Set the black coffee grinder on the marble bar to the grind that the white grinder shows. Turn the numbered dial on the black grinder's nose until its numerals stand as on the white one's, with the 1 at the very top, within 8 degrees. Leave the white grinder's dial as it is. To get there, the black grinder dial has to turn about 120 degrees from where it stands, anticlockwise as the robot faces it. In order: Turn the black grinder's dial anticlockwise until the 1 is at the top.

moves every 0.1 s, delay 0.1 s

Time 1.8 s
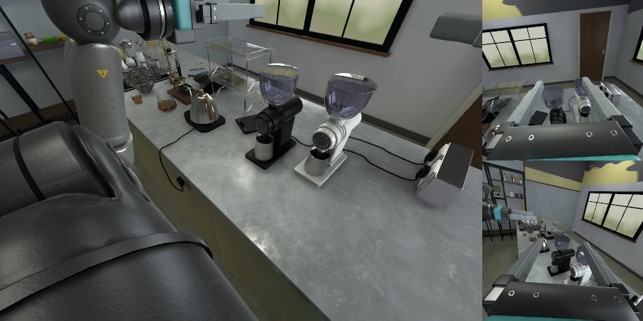C544 R553508303472507596596495528080e583568230 L501511357575507566566501425080e438572311

hold
L500508502502500502500
L501520506506500505500
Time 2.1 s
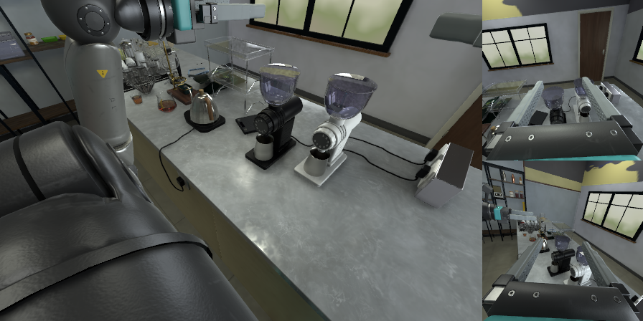C544 R553508303472507596596495528080e583568230 L501511357575507566566501425080e438572311

L502533511509500507500
L503544515512500510500
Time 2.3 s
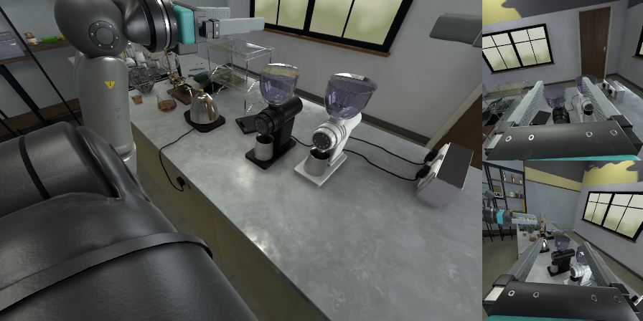C544 R553508303472507596596495528080e583568230 L501515358574507567566506425080e439576308

L503549516513500511500
L503550516514500512500
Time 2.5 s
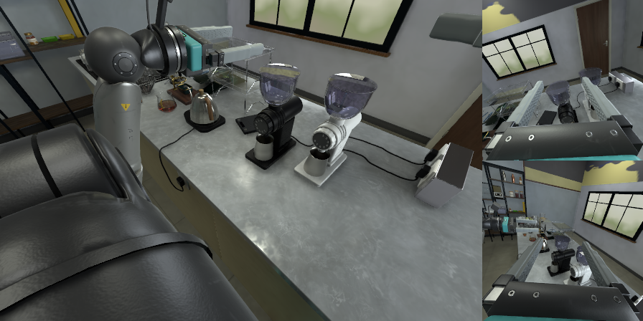C544 R553508303472507596596495528080e583568230 L502527363574506567565520427080e441583300

L504550517514499512500
L504550518514499512500
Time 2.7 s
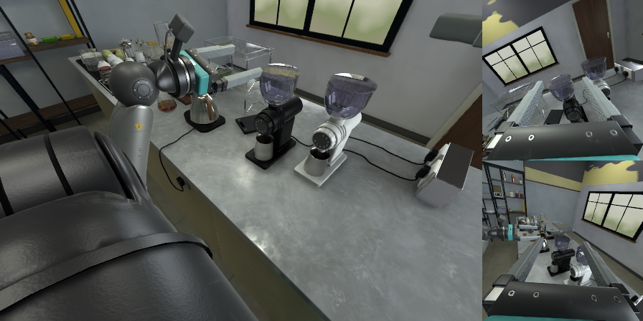C544 R553508303472507596596495528080e584568230 L503538366573505568563533430080e443588291

L504550517514500512500
L504550517514500512500
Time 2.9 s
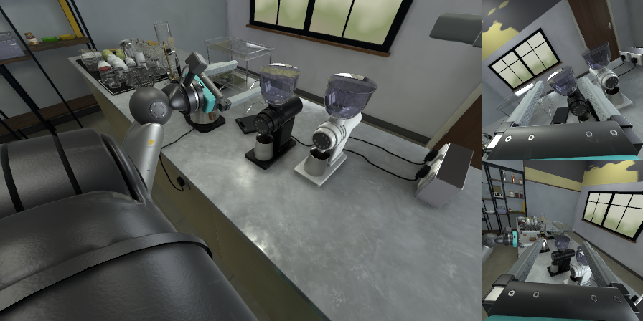C544 R553508303472507596596495528080e583568230 L504549370572505569560545434080e443591283

L504550518514500512500
L505550518514500512500
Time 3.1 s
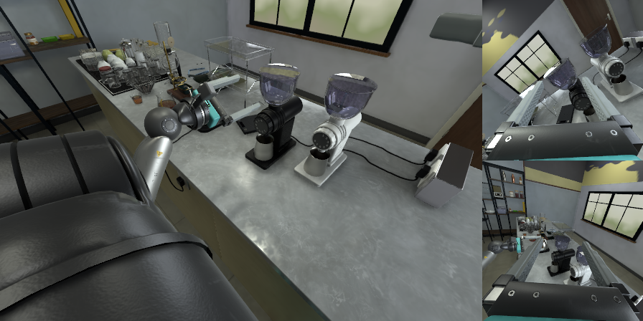C544 R553508303472507596596495528080e584568230 L505560374572504569555557439080e443593278

L506550518514500512500
L506549519514499512500e503501502
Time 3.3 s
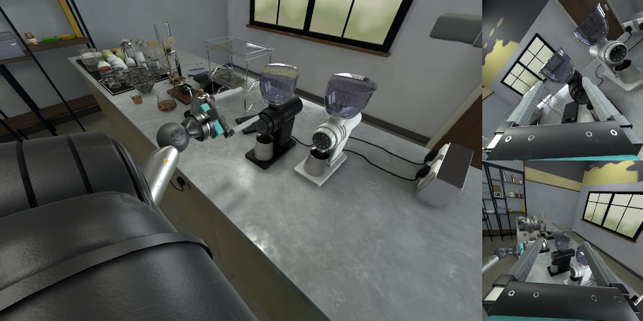C544 R553508303472507596596495528080e584568230 L506570378572503570550567446080e442592276

L506548520514499512500e512504506
L508548521514500513500e524508509
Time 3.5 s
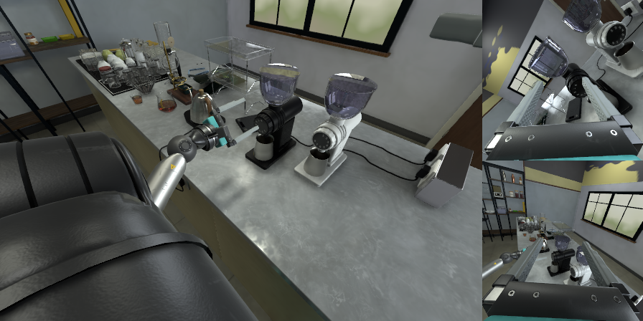C544 R553508303472507596596495528080e584568230 L508581382571501570545576453080e442592277

L508543520512500512500
L508534517510500509500
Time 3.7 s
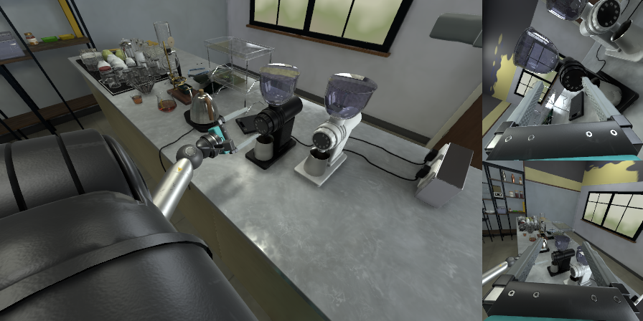C544 R553508303472507596596495528080e584568230 L509591387571501570537584461080e447594278

L507521512507500506500
L505508507
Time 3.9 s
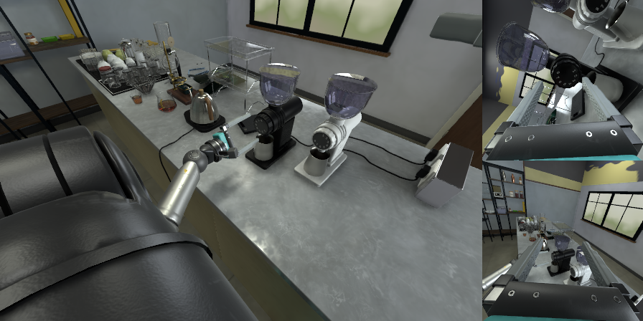C544 R553508303472507596596495528080e583568230 L511597390571500570533588467080e454596281

L502502503
L501500501
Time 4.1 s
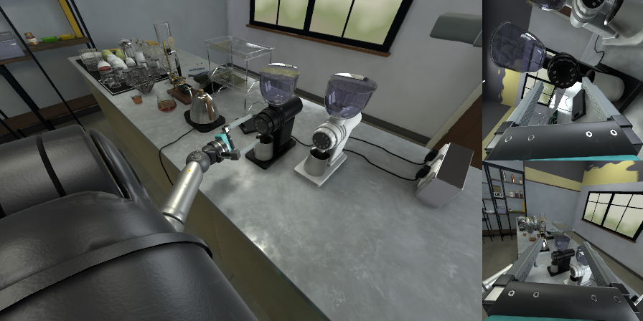C544 R553508303472507596596495528080e583568230 L512598391571499570532589468080e456596282

hold
hold
